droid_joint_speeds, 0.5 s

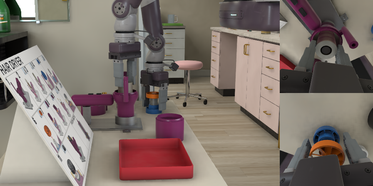R joints -3 60 34 94 -1 -8 -37, 357 -176 27, 1 0 -100, 64 -77 0, 72. L joints -27 44 45 58 0 33 -18, 463 -15 141, 0 0 -100, -71 -70 0, 45. Torso joints 826. Base. Camera 499 1253 361, -6 -98 -20, -100 7 0

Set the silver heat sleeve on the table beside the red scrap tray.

[0.00, -0.45, -0.02, 0.35, -0.02, 0.12, 0.02, 0.24, 0.00, -0.36, -0.05, 0.20, 0.00, 0.21, 0.00, 0.63, 0.000, 0.000, 0.000, 0.000]
